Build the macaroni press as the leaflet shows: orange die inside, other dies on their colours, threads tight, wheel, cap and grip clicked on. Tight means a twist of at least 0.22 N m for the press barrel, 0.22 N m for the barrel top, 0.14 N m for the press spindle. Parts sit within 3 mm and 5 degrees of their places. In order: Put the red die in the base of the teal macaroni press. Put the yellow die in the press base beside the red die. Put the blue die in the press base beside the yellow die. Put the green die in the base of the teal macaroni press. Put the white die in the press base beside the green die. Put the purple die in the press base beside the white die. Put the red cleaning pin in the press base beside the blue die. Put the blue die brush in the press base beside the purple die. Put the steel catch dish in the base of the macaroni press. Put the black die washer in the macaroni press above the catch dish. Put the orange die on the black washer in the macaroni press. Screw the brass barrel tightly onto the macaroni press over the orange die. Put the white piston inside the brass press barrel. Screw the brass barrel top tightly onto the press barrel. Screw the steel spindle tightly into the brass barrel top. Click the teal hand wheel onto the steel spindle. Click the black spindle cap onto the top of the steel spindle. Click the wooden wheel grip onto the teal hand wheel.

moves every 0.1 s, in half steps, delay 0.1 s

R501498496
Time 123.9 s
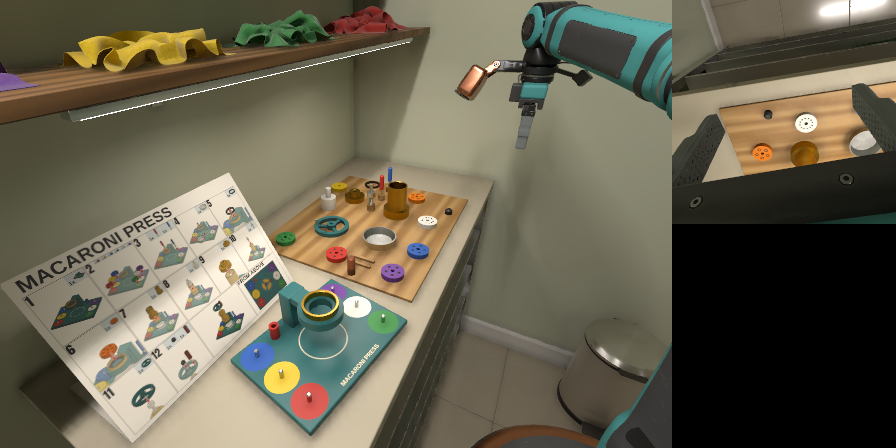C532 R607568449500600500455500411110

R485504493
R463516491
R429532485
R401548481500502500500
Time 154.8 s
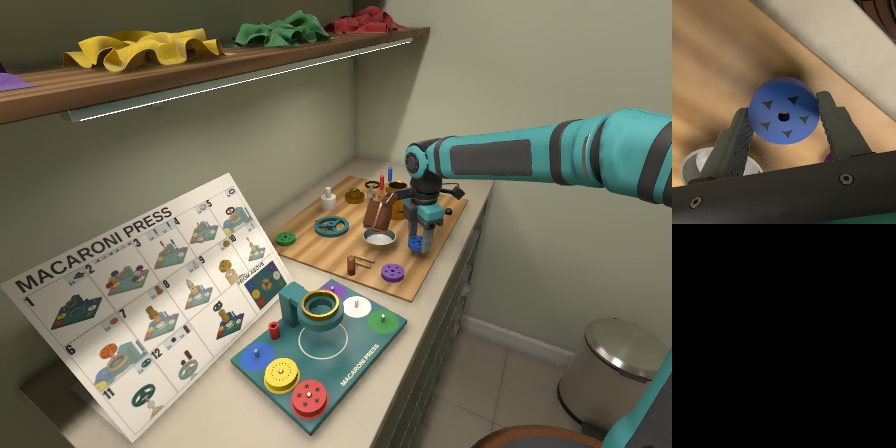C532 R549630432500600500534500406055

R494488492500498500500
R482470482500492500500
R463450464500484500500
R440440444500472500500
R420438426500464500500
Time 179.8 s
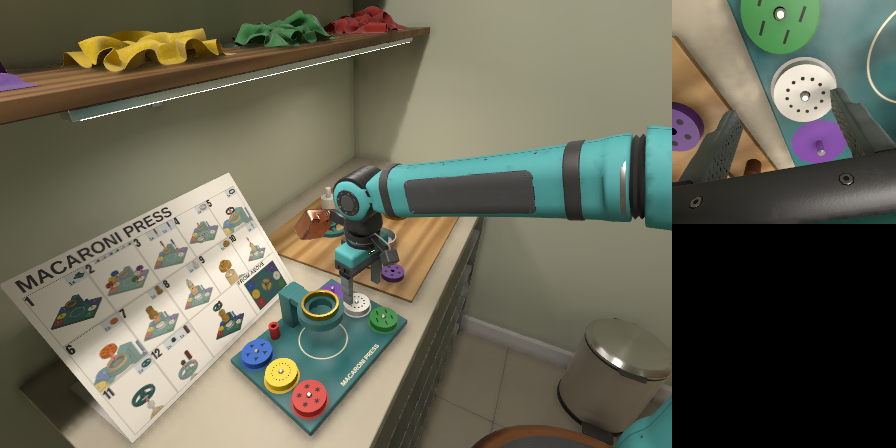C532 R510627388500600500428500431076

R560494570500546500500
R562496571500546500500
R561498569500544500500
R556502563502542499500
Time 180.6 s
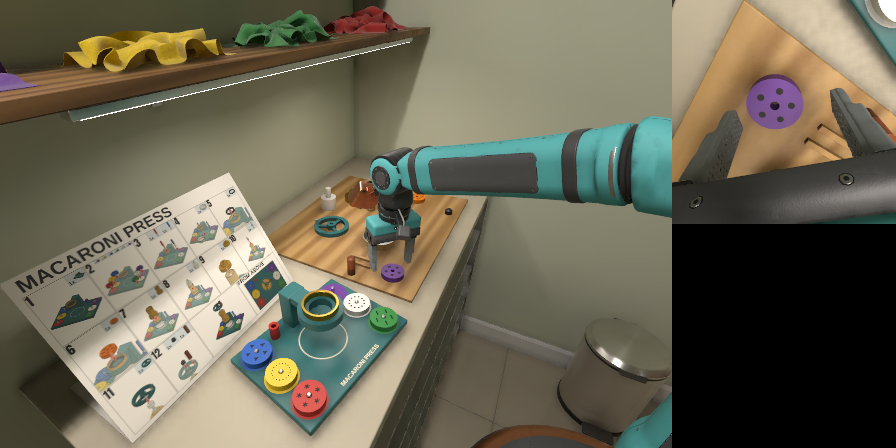C532 R528628410500600500404500472076

hold
hold
hold
R501514498
R502530499
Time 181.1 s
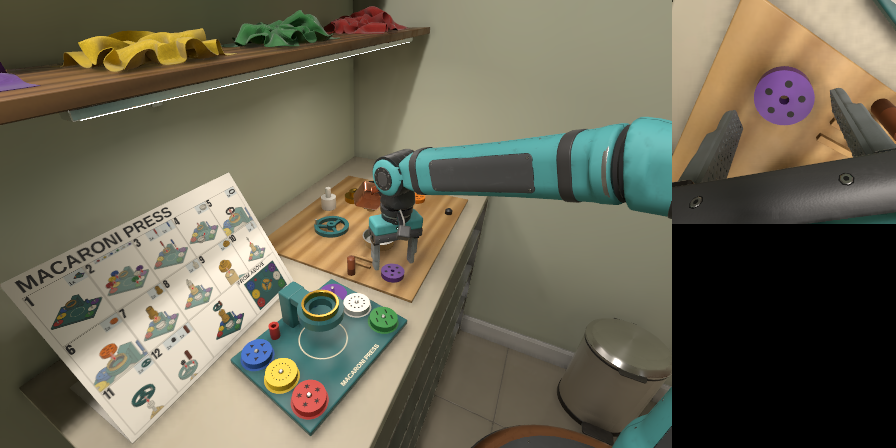C532 R529629411500600500403500474076

R502540499
R502536499
R501524498
R501512498
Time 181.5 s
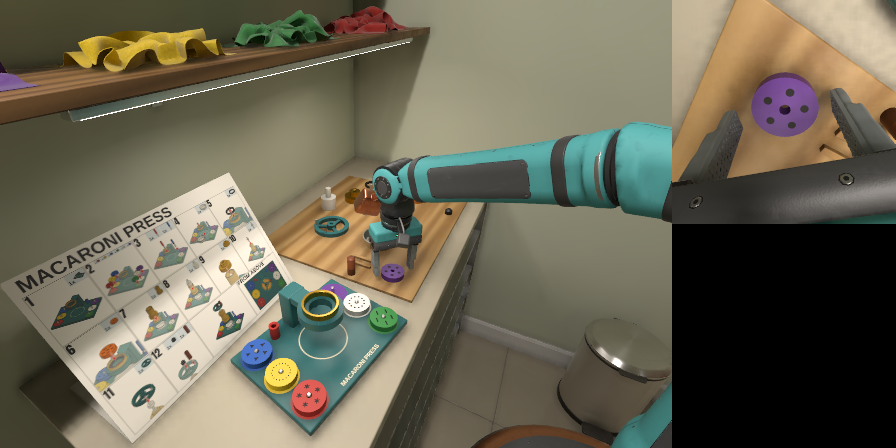C532 R529635411500600500403500474076

hold
hold
R501498498500500500460
R501498498500500500460
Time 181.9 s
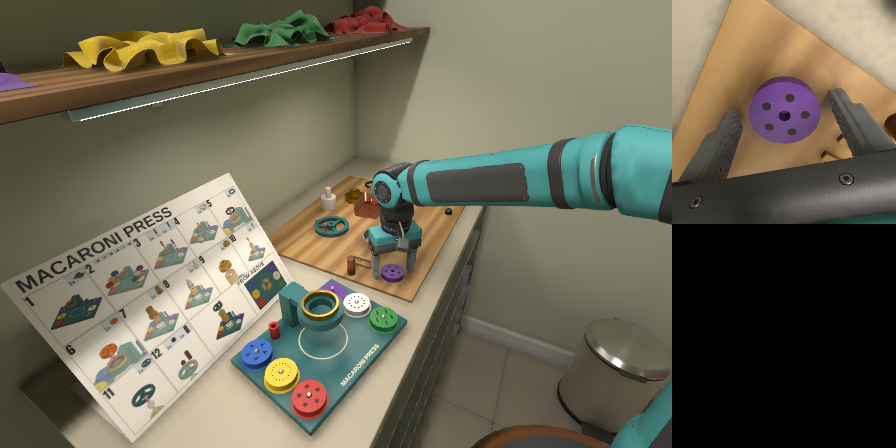C532 R529636411500600500403500474076

R501498498500500500460
R501498498500500500490
R501496498502500501490
R501486498500500500490
R501472498
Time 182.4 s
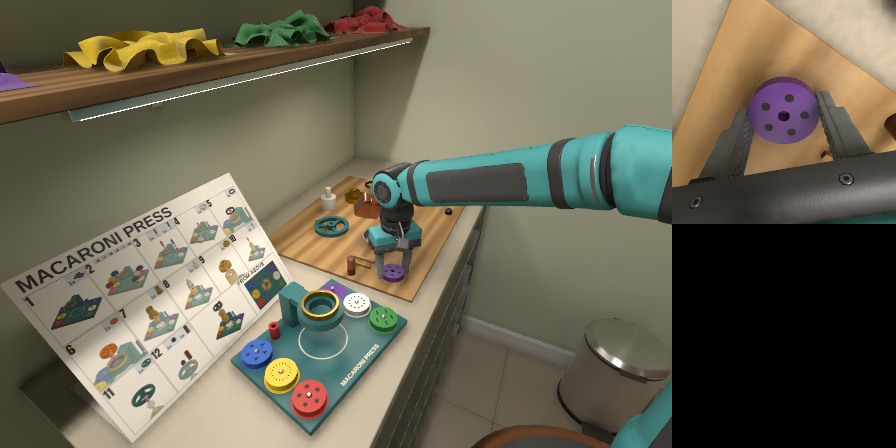C532 R529636411500600500403500474054

R502464499
R502464499
R501474498
R501484498
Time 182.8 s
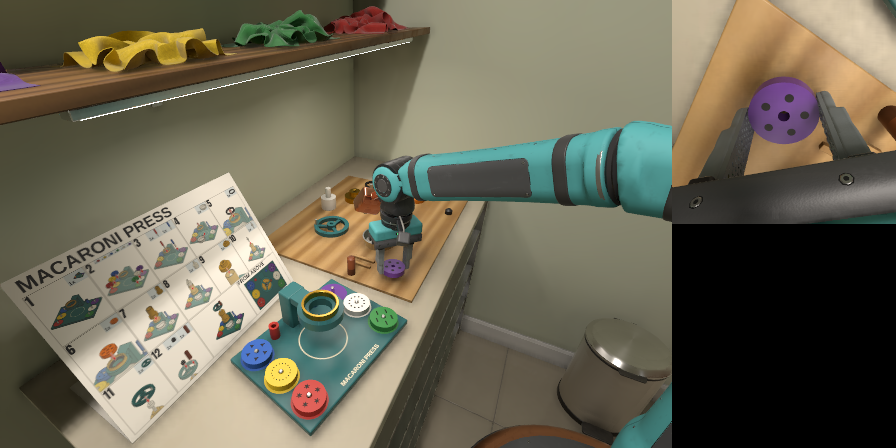C532 R529631411500600500403500474054

hold
hold
hold
R495478494
R484458491502502501500
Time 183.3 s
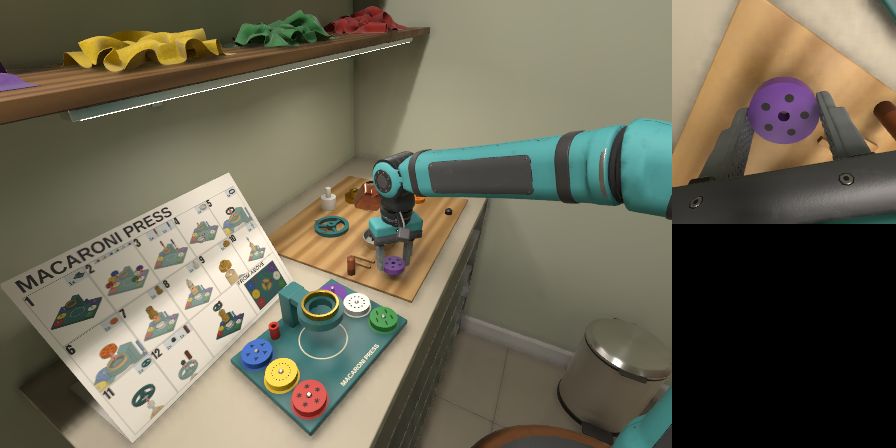C532 R529630411501600500403500474054

R460444480502506501500
R435446468500510500500
R408460458500514500500
R392474450499516502500
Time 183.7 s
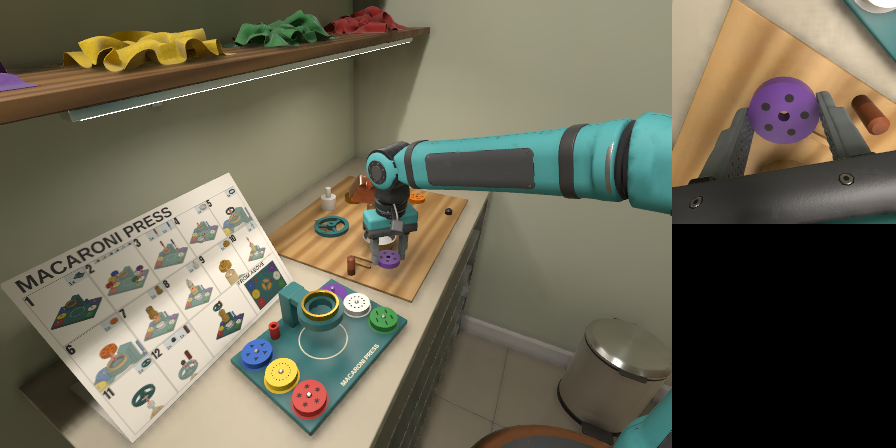C532 R522622408501600500403501477054

R383486446499516502500
R381494443499516502500
R392508449499514502500
R409520456499512502500
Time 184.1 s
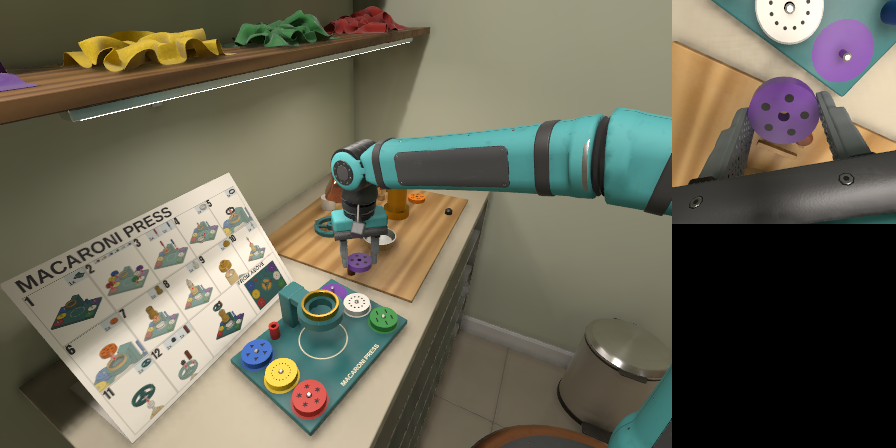C532 R504620400501600501401501486054

R438538469499508502500
R464550481
R486552492
R497548497500502500500
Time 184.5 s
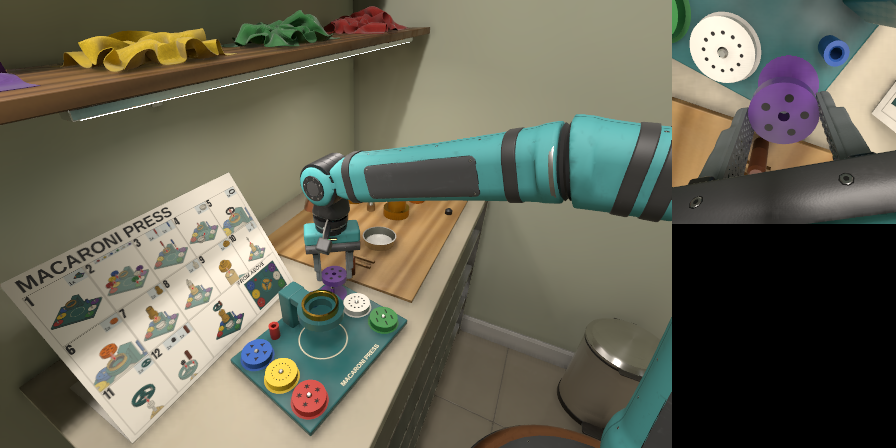C532 R494625395500600500400500491054

R500540500
R501534498
R502522499
hold
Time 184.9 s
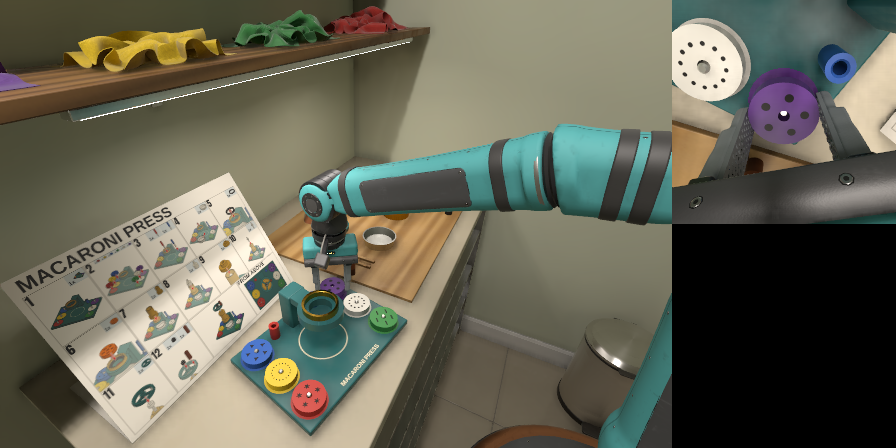C532 R493634395501600500400501491054

hold
hold
R501500498500500500512
hold
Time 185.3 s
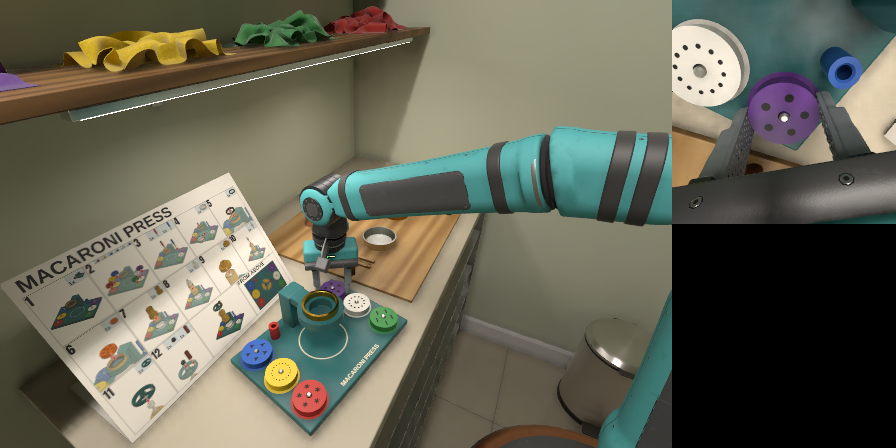C532 R493634395500600500400500491058

hold
hold
R502492499
R502474501
R504450507
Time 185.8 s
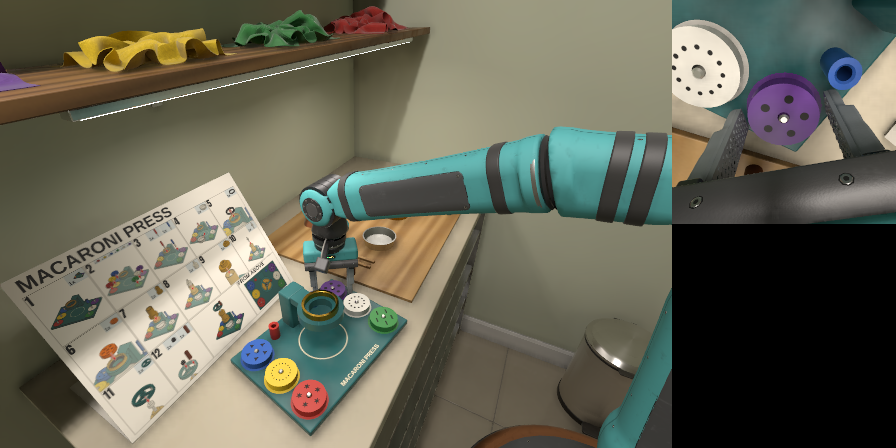C532 R493634395500600500400500491066

R511432526500502500500
R518424549500504500500
R528430580500506500500
R536438603500506500500
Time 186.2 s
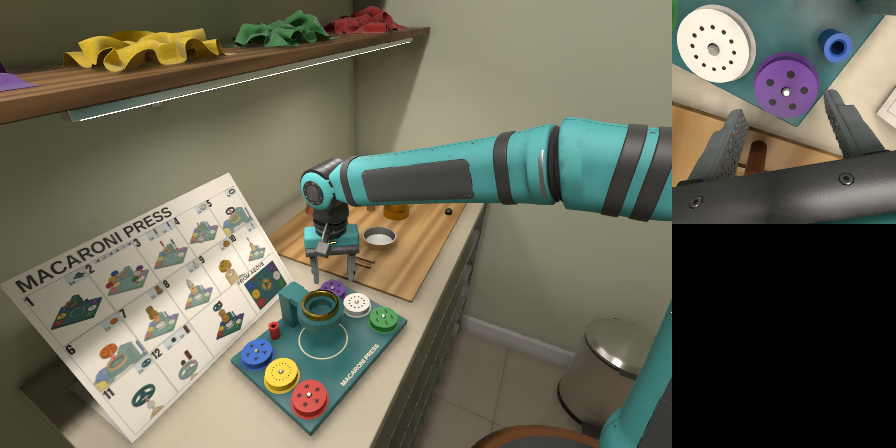C532 R495624399500600500400500493066

R543450620500508500500
R545458627500508500472
R547466629500508500500
R546470631502508501500
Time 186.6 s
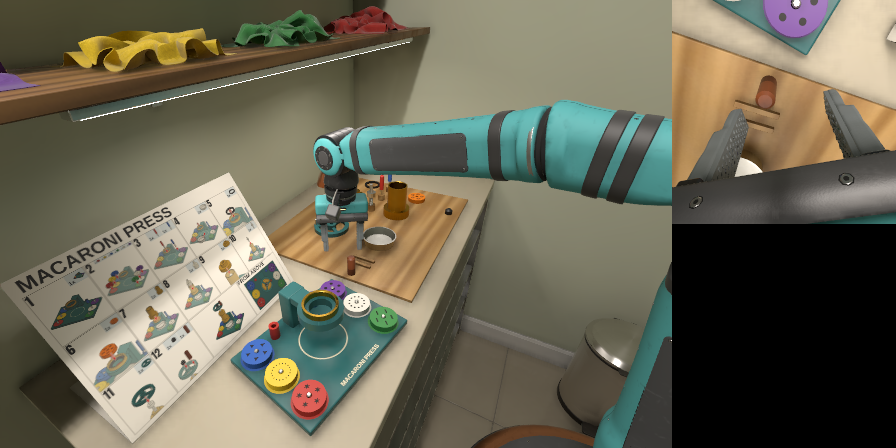C532 R501616418500600499400500497054

R548474632502508499500
R548478630502508499500
R548478630501508498500
R547480629500510500500
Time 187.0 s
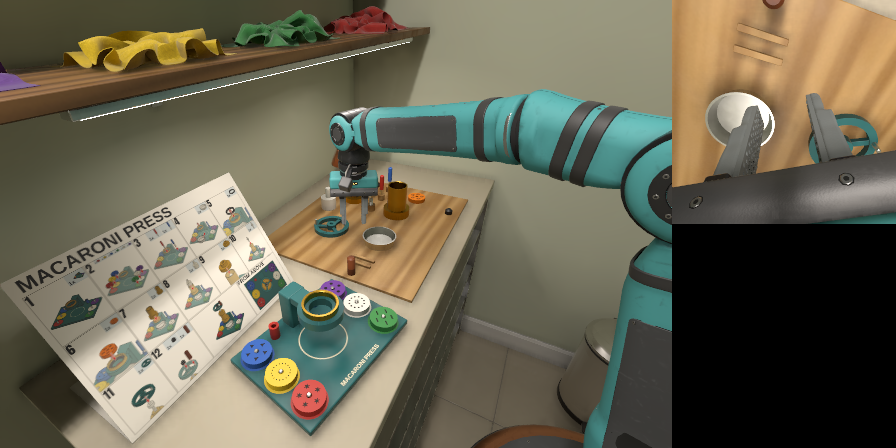C532 R509612440500600500400500502038

R546480631500510500500
R546480631502510501500
R546480631502508499500
R547482629502508499500
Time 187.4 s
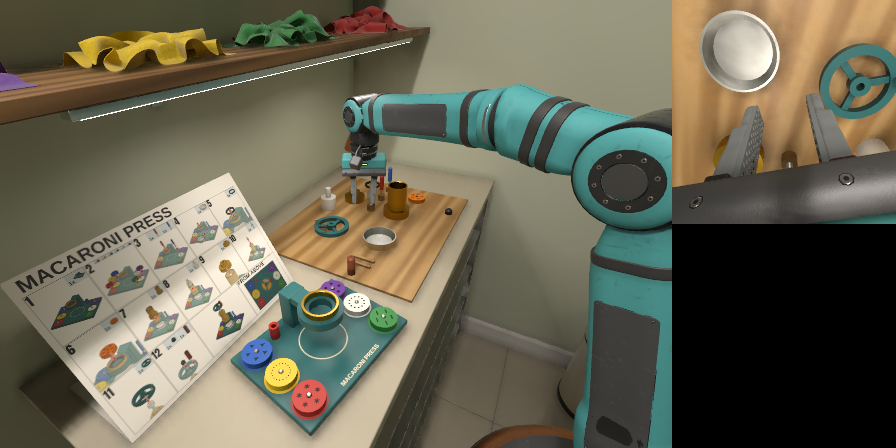C532 R516609461500600499400500507038

R546484631502508499500
R548486632500508500500
R548488632502510501500
R547492629500508500500
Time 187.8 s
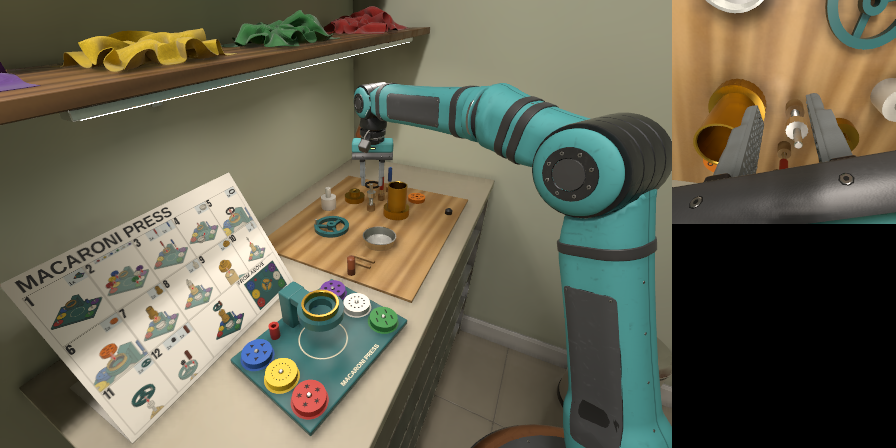C532 R523607483500600499401500511038

R546496625502508499500
R542504615501508498500
R533514590
R523520561
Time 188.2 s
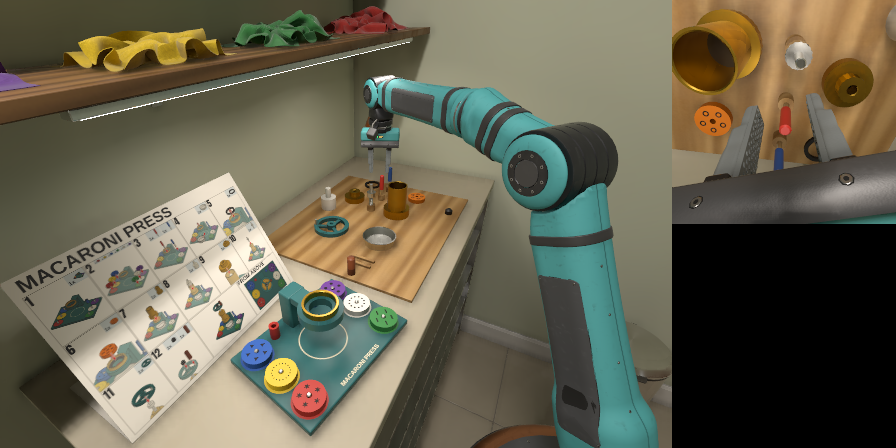C532 R531607503500600500401500516038

R512516531502502501500
hold
hold
hold
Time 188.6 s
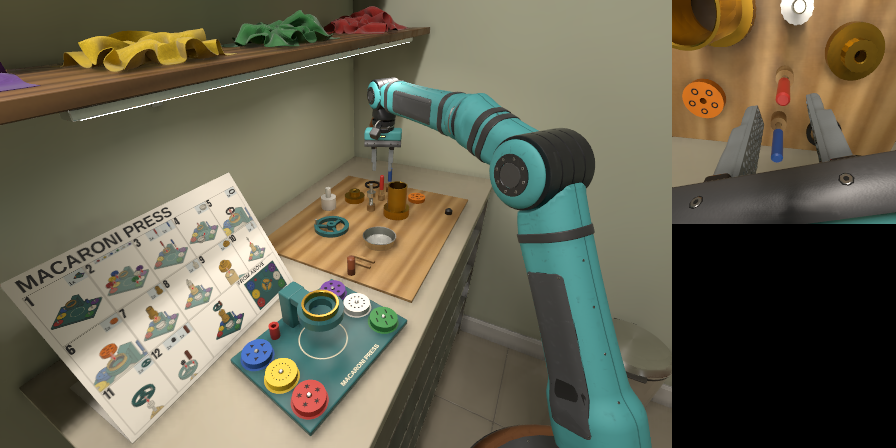C532 R533610509500600500402500517038

R502522499
R502546499
R502560499
R501556498
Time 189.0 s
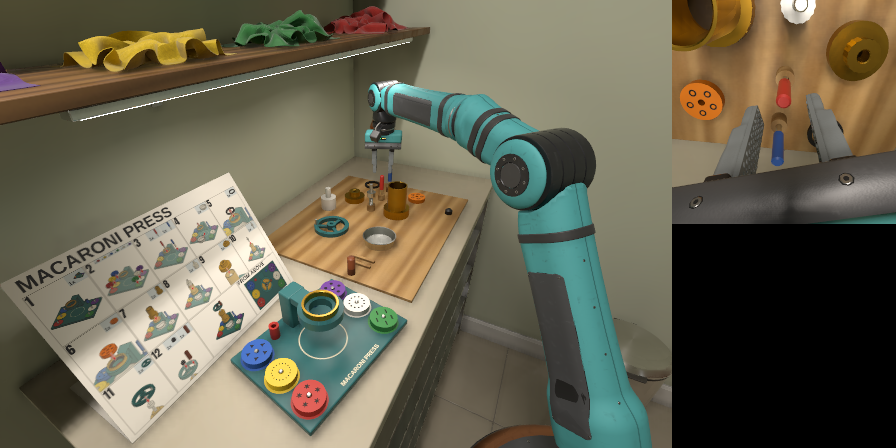C532 R533614510500600500402500518038

R501536496
R501518496
hold
hold
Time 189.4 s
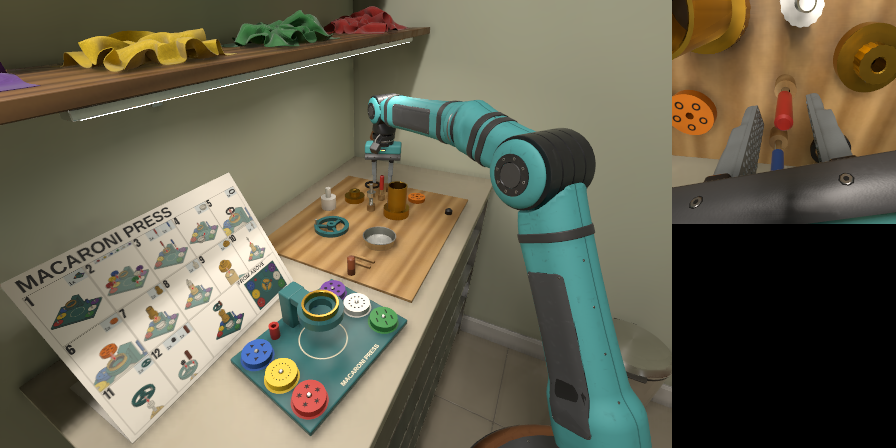C532 R533621509500600500402500518038

R501498498500500500462
hold
hold
hold
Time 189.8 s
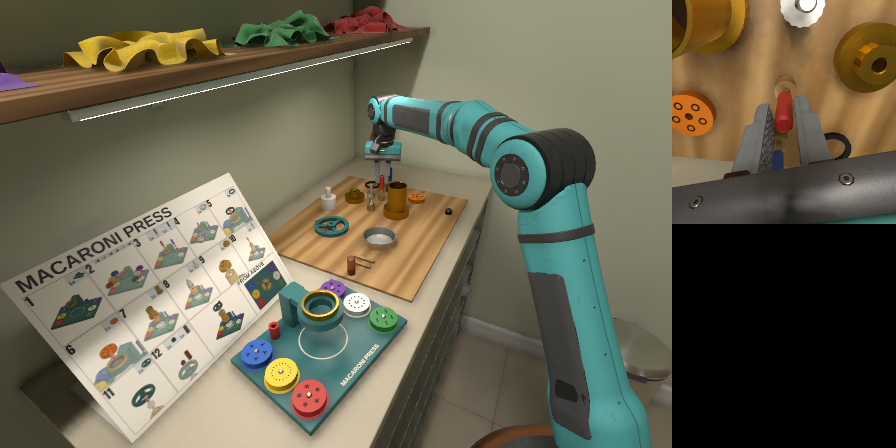C532 R533621509500600500402500518014

R501494496
R501478496
R501460496
R501446496
R501444498
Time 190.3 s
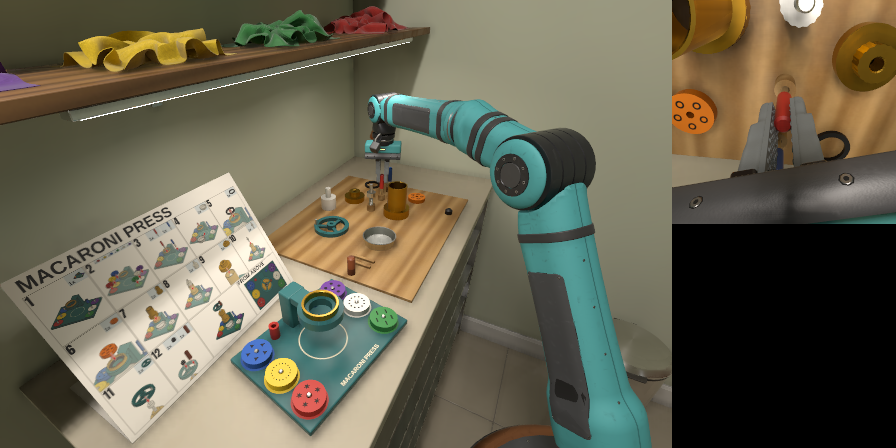C532 R533618509500600500402500518013

R501460498
hold
hold
hold
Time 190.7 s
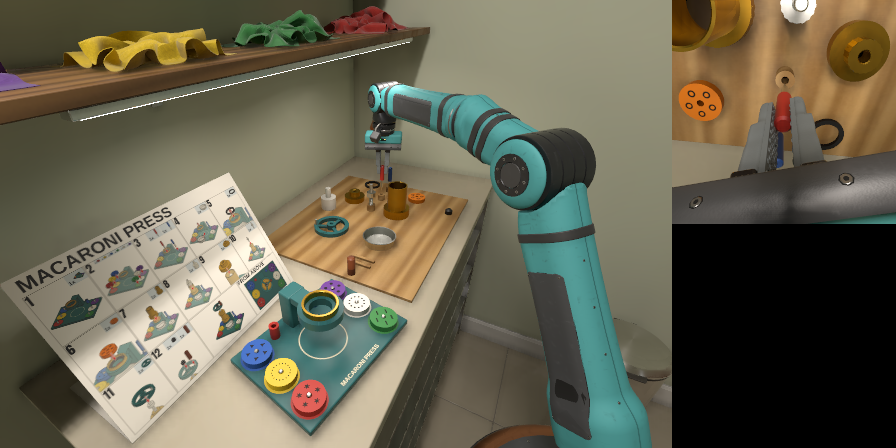C532 R533612509500600500402500518013

hold
R479492481
R453490463499500502500
R420484438499500504500
R400482422498498506500
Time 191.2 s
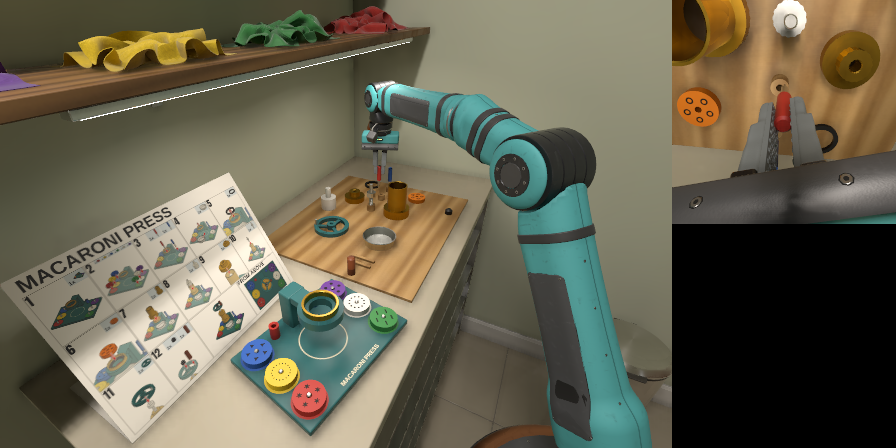C532 R527611505499600500402499518013

R395482405496498505500
R398482396
R410486385497500503500
R418490377
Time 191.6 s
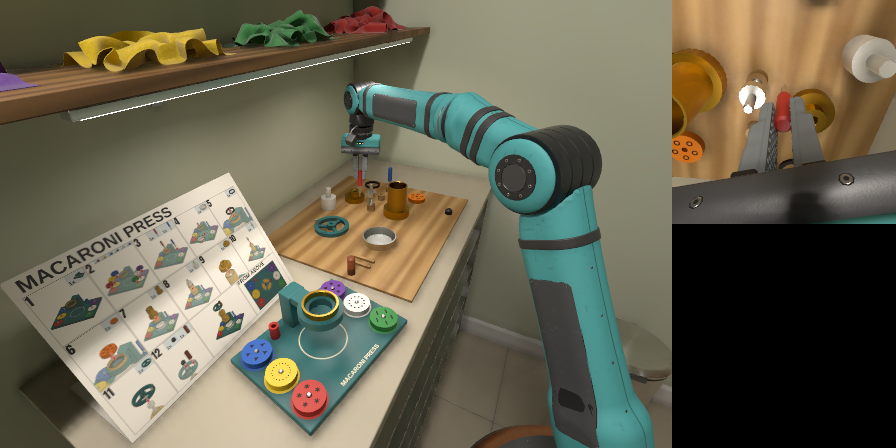C532 R510609490498600498401498517013

R429492368499500504500
R437494364
R444496362
R446496360
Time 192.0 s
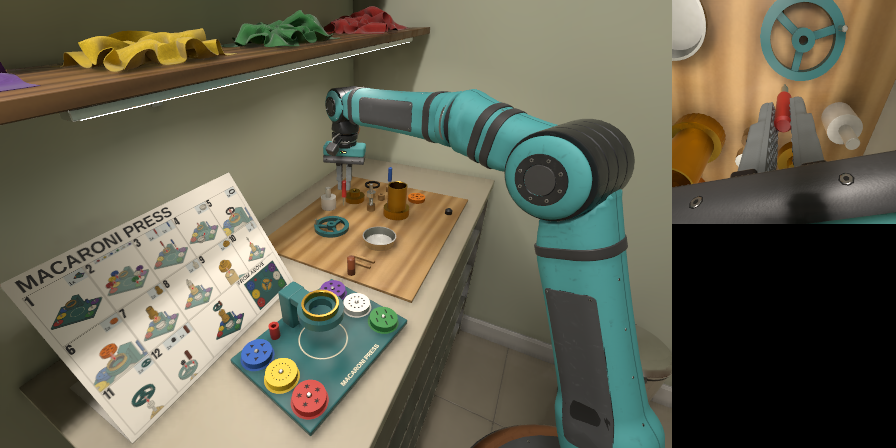C532 R499609469496600498401497517013

R446496360
R446496360
R446498362498500501500
R446498362
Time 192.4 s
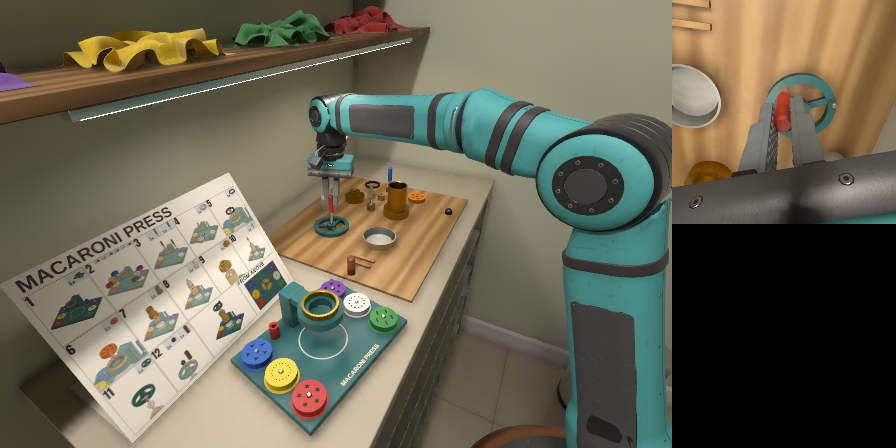C532 R490609446496600498401496517013

R446498362
R446496360
R446496360
R446496360
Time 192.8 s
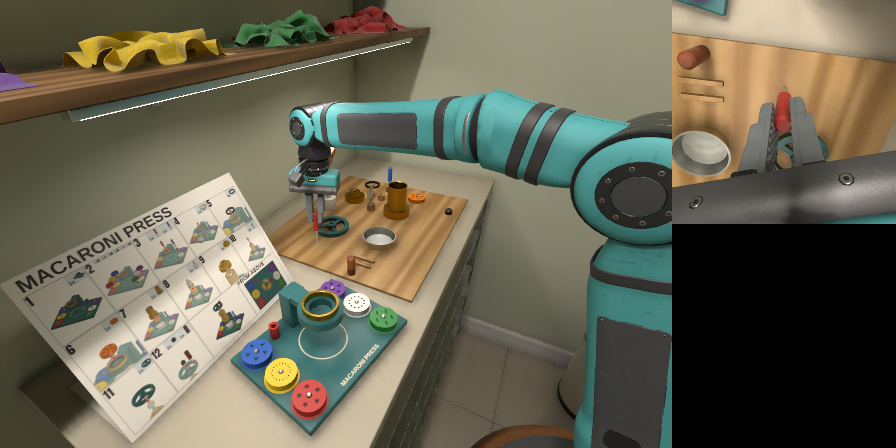C532 R481609424496600498402496517012

R446498360
R446498360
R446498360498500501500
R446496360
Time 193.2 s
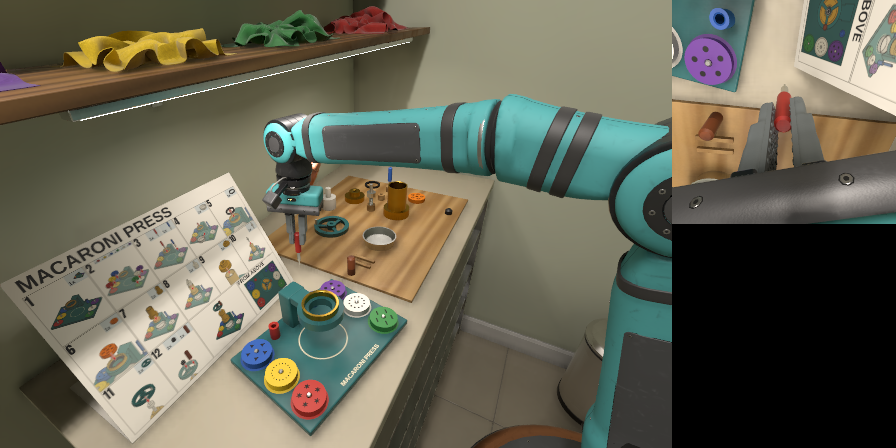C532 R472609402496600498402496517012

R448498361
R454498361498500499500
R470500364497500497500
R487502371495500494500
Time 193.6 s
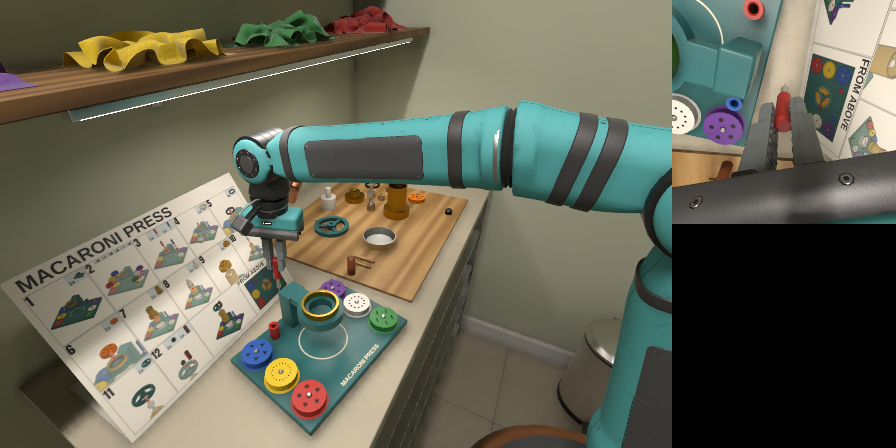C532 R464609380496600497402497517012

R502506396495500494500
R509504428495502494500
R510504461
hold
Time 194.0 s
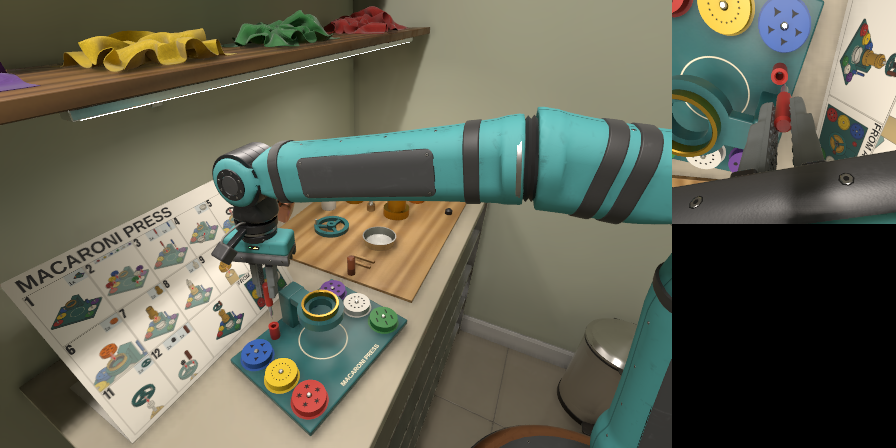C532 R465610366499600495402500518012

R504500495
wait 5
R502498501
hold
hold
R502506501
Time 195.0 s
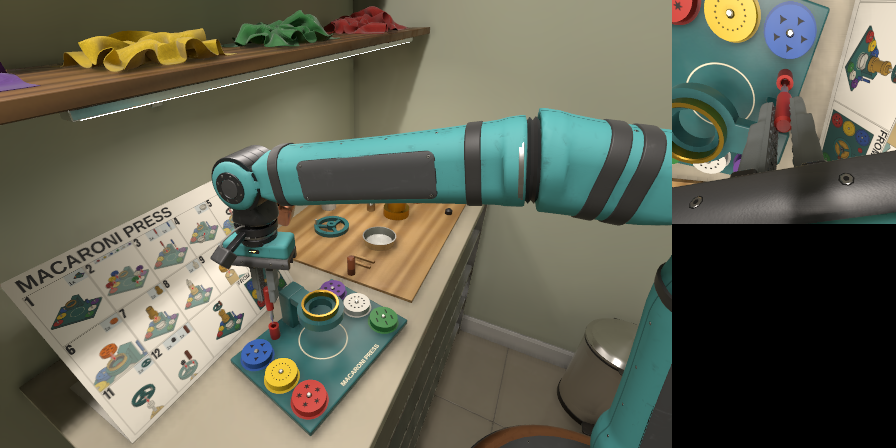C532 R465610365500600494402501518012

R502516501502500501500
R502524501
R502528499
R502530499
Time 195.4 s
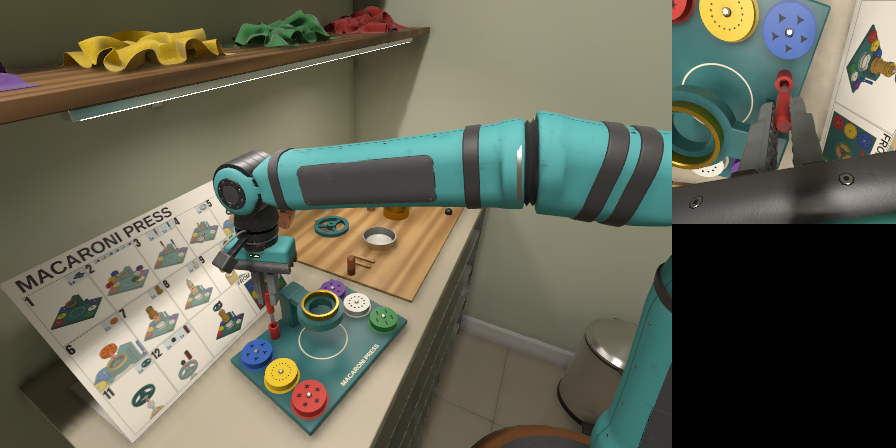C532 R465613365499600495402500518012

R502530499
R502526501
R502520499
R502512499
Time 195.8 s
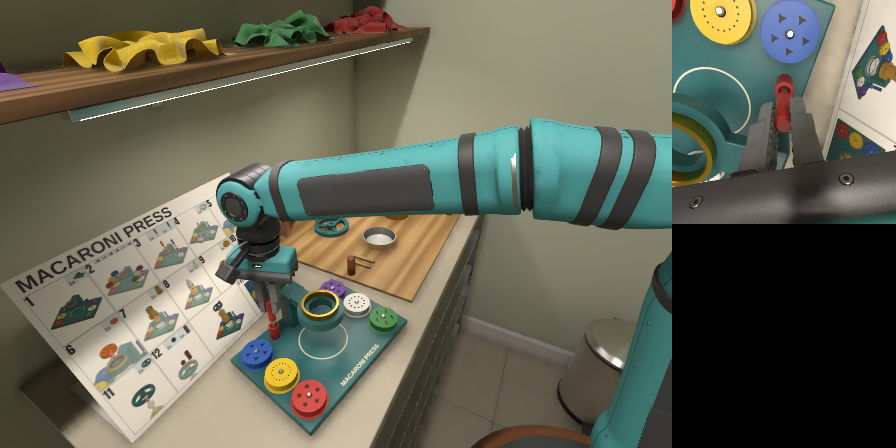C532 R465618365499600495402500518012

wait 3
R502496501
R502494501
R500492500
R500494500
